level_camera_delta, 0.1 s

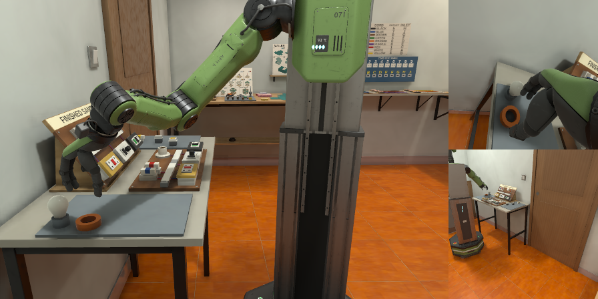R -316 285 672, 1 100 3, -89 -1 45, 65, tips 15 7 124, 23 86 125, 6 87 125, -10 40 66. Base. Camera 1200, 0 28 96, 100 1 0

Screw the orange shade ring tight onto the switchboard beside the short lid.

R489500507499513502501t500500500i500500500m500500500r500500500 B500500500
